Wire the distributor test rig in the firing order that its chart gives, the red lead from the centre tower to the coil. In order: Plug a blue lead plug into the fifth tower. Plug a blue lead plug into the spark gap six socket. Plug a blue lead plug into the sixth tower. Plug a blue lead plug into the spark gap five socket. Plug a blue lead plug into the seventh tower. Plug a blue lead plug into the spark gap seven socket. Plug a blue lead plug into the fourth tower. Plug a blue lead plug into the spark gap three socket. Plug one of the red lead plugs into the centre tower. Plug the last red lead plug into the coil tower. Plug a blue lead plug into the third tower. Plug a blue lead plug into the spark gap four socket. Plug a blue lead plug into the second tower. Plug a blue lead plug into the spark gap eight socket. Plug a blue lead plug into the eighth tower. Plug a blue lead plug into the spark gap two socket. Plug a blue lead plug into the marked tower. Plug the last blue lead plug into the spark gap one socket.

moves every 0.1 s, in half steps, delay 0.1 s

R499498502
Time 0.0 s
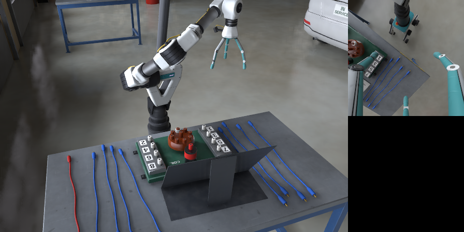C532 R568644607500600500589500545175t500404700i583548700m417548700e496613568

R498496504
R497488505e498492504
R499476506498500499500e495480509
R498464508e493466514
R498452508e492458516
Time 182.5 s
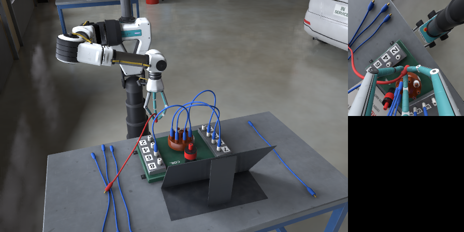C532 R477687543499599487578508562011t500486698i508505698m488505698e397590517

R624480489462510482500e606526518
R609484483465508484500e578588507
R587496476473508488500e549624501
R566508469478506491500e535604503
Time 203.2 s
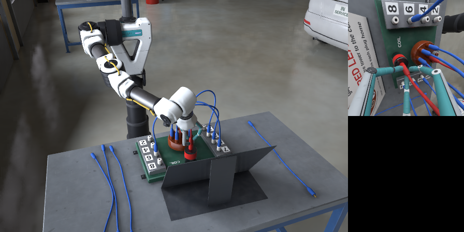C532 R512689499512591539530460586022t500484697i511510699m483513700e433620527

R418482468m506497498
R398504480t500499501i503501500m500499500
R383522490t500496502i504501501m498499501
R373534496i504500500
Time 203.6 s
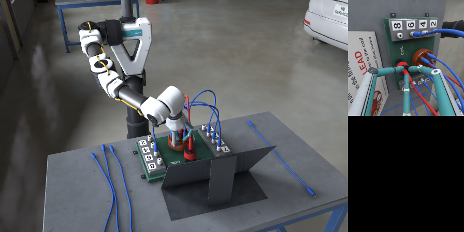C532 R500686493512592538530460586017t500486698i511509699m487510698e422619522

R371538500t500497501
R372540502503500504500m499500500
R374542508505502507500i501500500
R375542513510506515500
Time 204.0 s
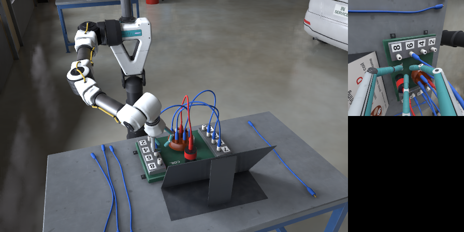C532 R479692492512592538530460586023t500482699i515509699m485509699e399624518

R379544520515510519500
R381544528517512523500
R385546538517514527500
R388546549518514530500
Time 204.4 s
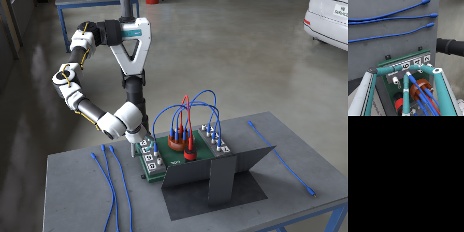C532 R458699494506590544538457582024t500482699i516509699m484510699e385628519

R392546558520514531500
R398546568520514531500
R403546576517512532500
R409546583517512532500
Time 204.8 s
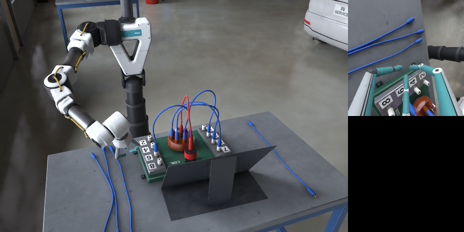C532 R439707503496585553552457574024t500482699i516509699m484510699e374632522

R411546586517512532500e448512518
R414544586515512531500e450510517
R419540580514512530500e455510517
R436532566512508524500
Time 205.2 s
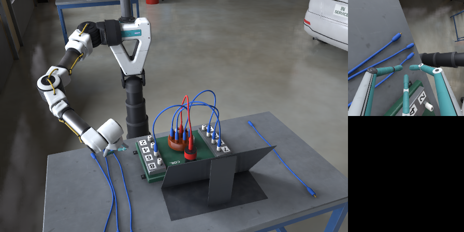C532 R423714517485578561564461566024t500482699i516509699m484510699e365635525

R453524550509506518500
R475514530
R490504515502502505500
hold
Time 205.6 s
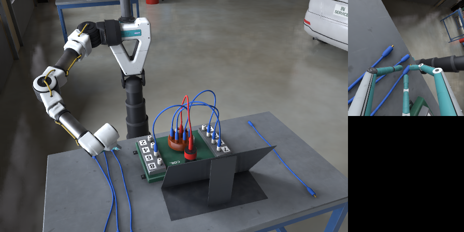C532 R414719526479573566571465561024t500482699i516509699m484510699e360637527

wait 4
R502498501
hold
hold
hold
R512506511500492500500
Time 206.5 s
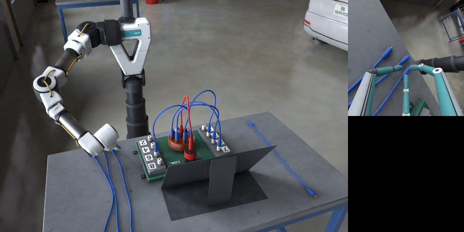C532 R413719527479572566571466561024t500482699i516509699m484510699e360637527

R521516520500486500500
R528524528500480500500
R528526528500480500500
R520530522500484500500
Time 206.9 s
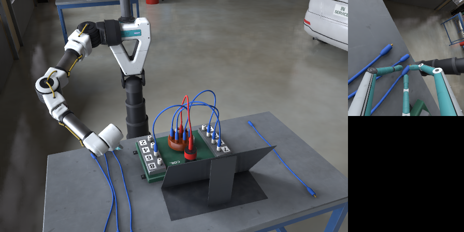C532 R415721528475572565568465565024t500482699i516509699m484510699e363639527

R511532513t500503500i498499500m502498500
R504526505t500505500i497498500m504497500
R502516501t500505500i497498500
R503506499500500500500t500505500i497498500m504498500
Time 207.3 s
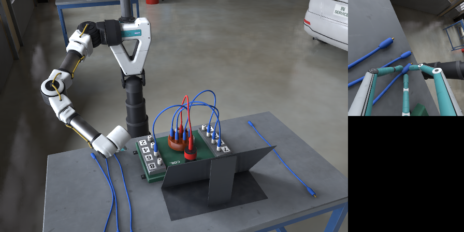C532 R418727531470572563563465570019t500485699i514508699m486508699e367641526

R502502501t500499500i497498500m500500501
R501498507t500499500i497498500m499500500
R495496518496502498500t500505498i495497498m505496497
R488494536495502497500t500509498i492496497m510494496
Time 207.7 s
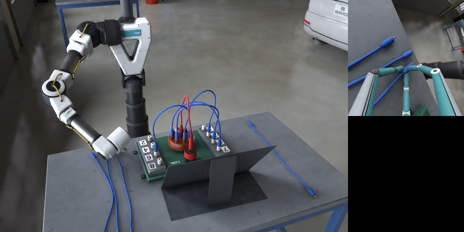C532 R418727531470572563563465570015t500487699i512506699m488508700e367642527

R476492558493504496500m509495497
R469492581491504495500t500508498i492495497m509494497
R461494595490506497500t500508497i491494497m510491496
R460500601490506497500t500509496i491494496m512490495
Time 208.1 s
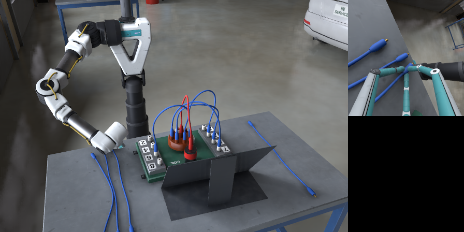C532 R415727538472575561563466570011t500489699i510506699m489508699e359641529

R462504598491506495500t500510496i490494496m513490495
R468510585491506495500t500511496i489493495m514489494
R473516572491506495500t500512496i489494496m516488493
R481516553t500513495i488493495m517487492
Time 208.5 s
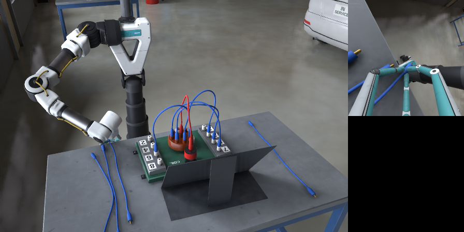C532 R408728553476579557565469570009t500490699i508505698m489508699e346640535

R488514536496504498500t500510496i491495496m513489494
R495506522498502499500t500503499i497498499m504496498
R499502511t500499500i501500500m499500500
Rt500499500i502501500m499501500
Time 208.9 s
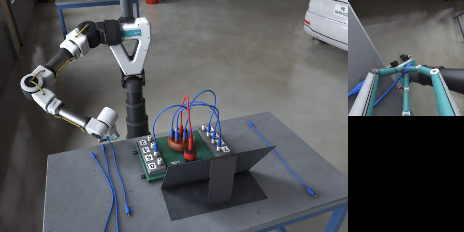C532 R406731560479581555566470569009t500489698i508505698m489508699e340641539

Rt500498500i502501500m499501500
Rt500498500i502501500m498501500
Rt500497500i503502500m497501500
Rt500497500m498501500
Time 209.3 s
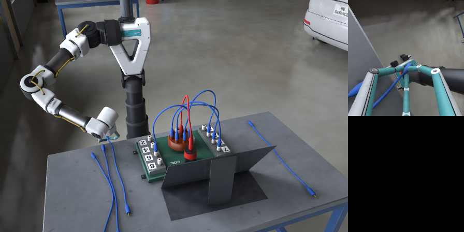C532 R406731560479581555566470569015t500486699i510506698m487509699e340641539

Rt500496500i504502501m498500500
R500498504t500492500i507504501m495502500
Rt500493501i507504501m495502500
R499500506
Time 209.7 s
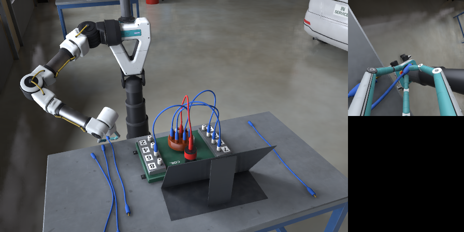C532 R406731561479581555566470569025t500481699i515509699m484510699e340641539

hold
hold
hold
R502506505502500501500t500502500i499499501m501499500
